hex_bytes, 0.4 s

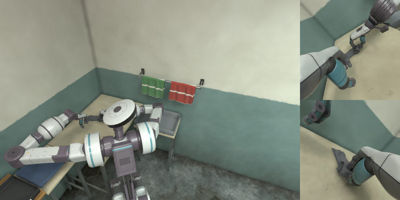R -513 1264 1367, -31 92 24, -72 -39 57, 18, tips 21 37 153, 30 77 155, 6 75 155. L -637 1172 1174, 0 100 0, -18 0 -98, 44, tips 22 -26 153, 30 -90 155, 6 -91 154. Base. Camera 2093, 0 59 80, 100 -1 0

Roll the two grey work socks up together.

8057E280C795805819FFF8018477F78007A27FD7FE7B07FA800800800800800800A0B800800800800800800800800800800800800
